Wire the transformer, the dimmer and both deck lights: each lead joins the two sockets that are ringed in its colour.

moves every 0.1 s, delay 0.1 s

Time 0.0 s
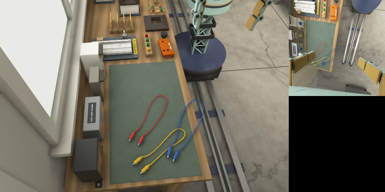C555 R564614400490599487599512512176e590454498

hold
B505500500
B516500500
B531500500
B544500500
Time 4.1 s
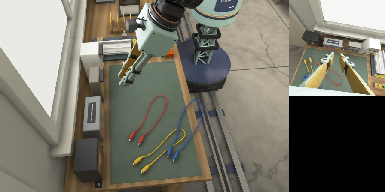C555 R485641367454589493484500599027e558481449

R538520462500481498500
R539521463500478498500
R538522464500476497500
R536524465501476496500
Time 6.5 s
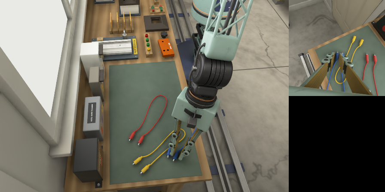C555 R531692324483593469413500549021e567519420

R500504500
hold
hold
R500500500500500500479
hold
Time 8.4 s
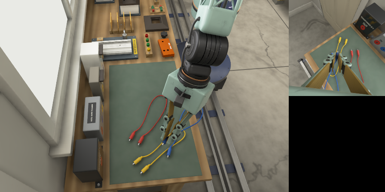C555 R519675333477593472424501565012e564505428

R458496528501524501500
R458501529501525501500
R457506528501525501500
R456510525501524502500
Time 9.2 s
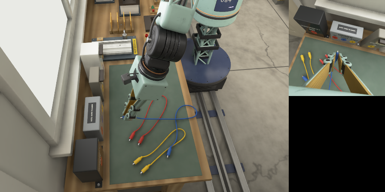C555 R482679355465594493482501598012e547511432

R475511501500504502500
R484506500
R492502499
hold
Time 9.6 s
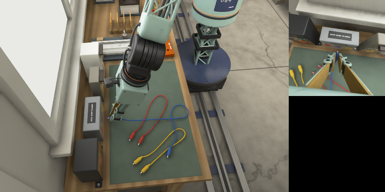C555 R471684357465594497490500599012e540519431

hold
hold
R497500500500499500500
R494500500
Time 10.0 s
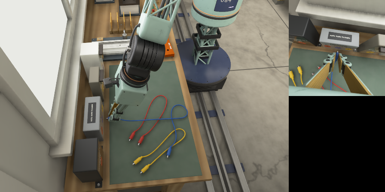C555 R470684357464593496490500599012e540520431

R493500500499499500500
R493500499
R493500499
R492500500
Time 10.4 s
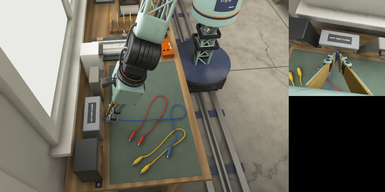C555 R467684356464593495488501599012e538520432

R492500500
R492499499500500500500
R491500499
R490500498
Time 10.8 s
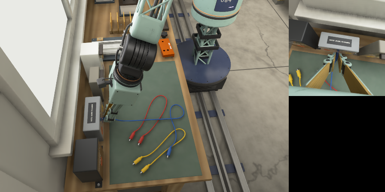C555 R465684356465594496488500599012e537521432

hold
hold
R497499499
R499499499
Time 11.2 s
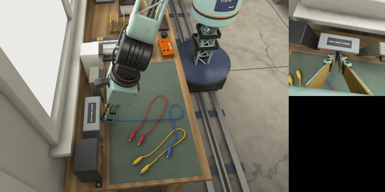C555 R464684356466594496488500599012e536522432

hold
R499499500
hold
hold
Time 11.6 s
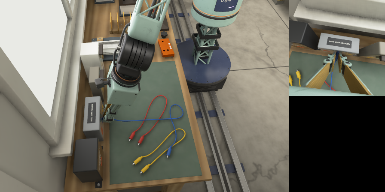C555 R464684356465594495488500599012e536522432

R500499500
R501499500500500500515
hold
hold
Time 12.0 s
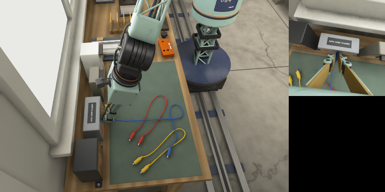C555 R464684356465593495488501599012e536521432

hold
hold
hold
R501499500
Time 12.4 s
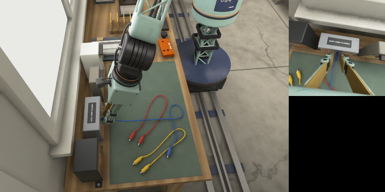C555 R465684356465593495488501599027e537521432

R507493499
R515485498500499500500
R529479492500493500500
R540479486501487500500
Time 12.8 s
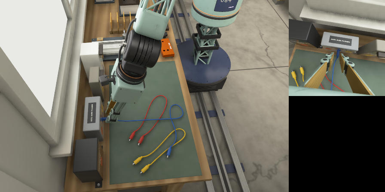C555 R469680355464593494486501599027e539518432

R546483481501480500500
R547489479501474500500
R545495479500471499500
R542498479500471499500
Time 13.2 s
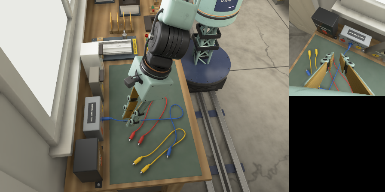C555 R489673347467593484455499589027e550508432

R538501480500473499500
R536503481500474498500
R533503483500477498500
R531504483499479498500
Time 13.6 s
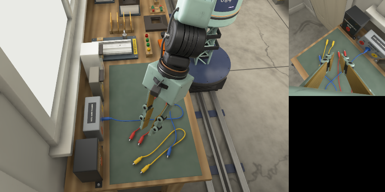C555 R506673339475593473424499565027e556504432

R532506482499480498500
R532508481500482499500
R529509483500485499500
R522509487499490499500
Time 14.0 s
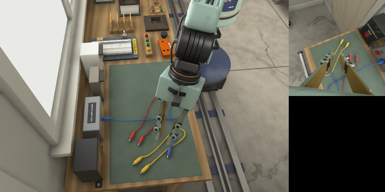C555 R519676331484593468409499541027e560506429

R512507493499494498500
R505504497
hold
hold
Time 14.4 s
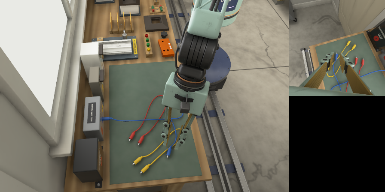C555 R524678328488593466406500534027e561508427

R500505500
R500512500
R499521500
R499526500
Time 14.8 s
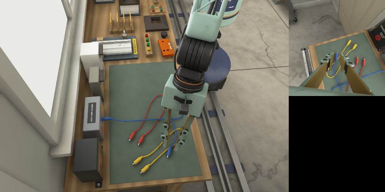C555 R524682328488593466406500534027e561510427

R500525500
R500520500
R500514500
R500509500
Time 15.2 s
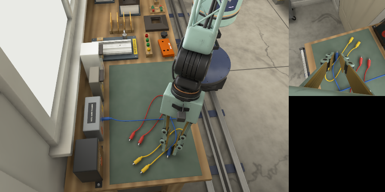C555 R524692328488593466406500534027e559518423

hold
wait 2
R500500500500500500473
hold
hold
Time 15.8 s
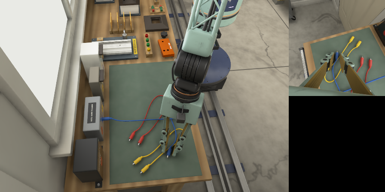C555 R524693328488593466406500534027e559519422

hold
hold
hold
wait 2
R499491502
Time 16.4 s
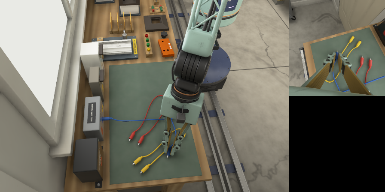C555 R524693328488593466406500534012e559519422

R497480507500501500500
R492469519500504500500
R487466531501507500500
R482469540501509500500
